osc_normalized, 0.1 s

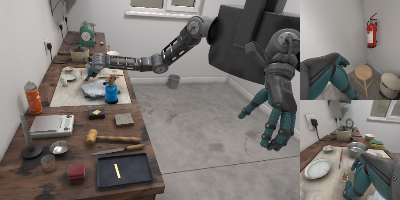R 376 -784 822, 34 -32 -88, -70 -71 -1, 23, tips 17 21 106, 17 73 108, 7 43 74, -10 40 66. L 450 226 1110, 29 -17 -94, -63 -78 -6, 96, tips 15 12 123, 21 -106 124, 4 -106 125, -13 -107 122. Base. Camera 927 320 1401, -62 -60 -51, -73 68 9

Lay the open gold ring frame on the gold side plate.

[0.016, -0.019, -0.047, -0.006, 0.003, 0.004, 0.53, 0.000, 0.000, 0.000, 0.000, 0.000, 0.000, 0.000, 0.000, 0.000, 0.000, 0.000, 0.000, 0.000, 0.000, 0.000, 0.000, 0.000, 0.000, -1.00, 0.000, 0.000, 0.000, 0.000, 0.000, 0.000, 0.000, 0.000, 0.000, 0.000, 0.000, 0.000, 0.000, 0.000, 0.000]
